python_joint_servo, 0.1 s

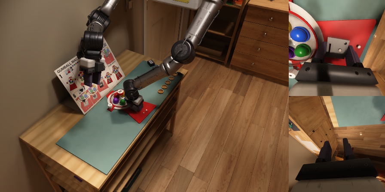R joints 51 10 -45 75 31 -86 135, 666 -69 380, 39 10 -91, -92 11 -38, 35. L joints 42 -3 -92 41 67 -67 -136, 412 -15 39, -26 2 -96, 10 100 0, 54. Torso joints 698. Base. Camera 1185 494 999, -62 -37 -69, -51 86 0
right.servo_j([0.898, 0.178, -0.783, 1.312, 0.540, -1.505, 2.351])
right.gripper.move(0.035)
left.servo_j([0.742, -0.052, -1.613, 0.714, 1.168, -1.168, -2.367])
left.gripper.move(0.054)
torso.move(0.698)
base.move(0.000, 0.000, 0.000)

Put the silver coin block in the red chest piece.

left.servo_j([0.736, -0.064, -1.611, 0.686, 1.169, -1.158, -2.382])
left.gripper.move(0.049)
